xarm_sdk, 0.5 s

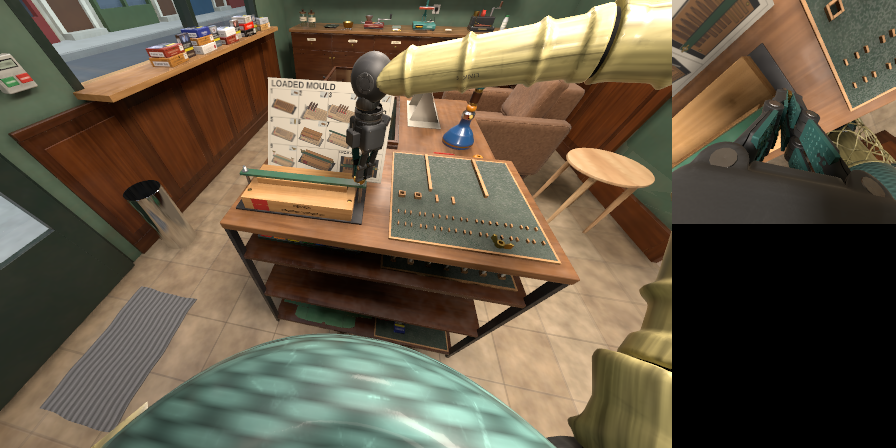R 661 5 122, 1 0 -100, -81 -59 -1, 4. Camera 129 9 493, 66 9 -74, 13 -99 0
arm.set_servo_cartesian([660.7, 4.8, 121.8, -179.7, -0.2, -54.1])
arm.set_gripper_position(32)

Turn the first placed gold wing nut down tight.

arm.set_servo_cartesian([659.5, 5.3, 121.4, -179.7, -0.1, -116.8])
arm.set_gripper_position(0)
